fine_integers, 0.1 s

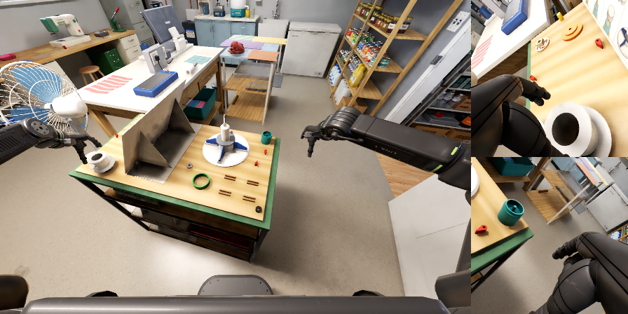R 575 -278 154, 0 0 -100, 100 0 0, 61, tips 13 -11 103, 12 89 104, 6 37 62, -8 34 56, -18 32 50. L 571 590 114, -6 -1 -100, -99 -8 6, 81, tips 12 10 103, 20 -88 104, 5 -88 105, -8 -34 56, -18 -33 50. Base. Head 0 49. Camera 132 1 589, 66 0 -75, 0 -100 0
57499,-27802,15380,22216,22199,-50,6123,1289,-1081,10316,1222,8919,10366,557,3687,6234,-813,3360,5560,-1797,3237,4956,57075,59003,11409,22813,-20975,-570,8060,1226,1008,10335,1975,-8828,10425,532,-8837,10537,-830,-3382,5554,-1803,-3252,5006,0,0,0,-17,8484

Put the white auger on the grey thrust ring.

57513,-27808,15370,22220,22202,-43,6126,1298,-1089,10333,1223,8926,10397,559,3687,6243,-817,3405,5529,-1766,3239,4906,57209,58997,9591,22832,-20990,-602,8060,1225,950,10355,1979,-8829,10424,525,-8918,10554,-833,-3374,5552,-1770,-3265,4948,5,7,-1,0,8484
